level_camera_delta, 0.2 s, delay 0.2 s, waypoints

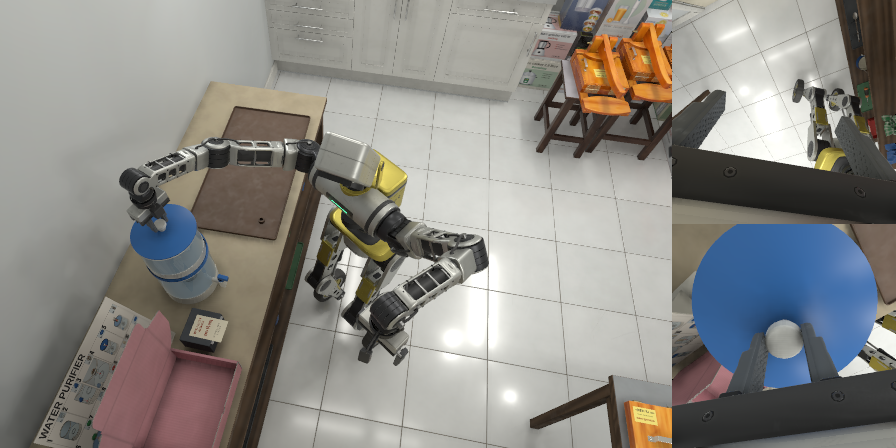R -530 1191 749, -1 100 0, 55 1 84, 34. L 118 1083 344, 0 100 0, -70 0 72, 110. Base. Camera 1591, 1 85 53, 100 -1 0

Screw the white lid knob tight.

R499507499500588500466 L499500500500500500500 B500500500
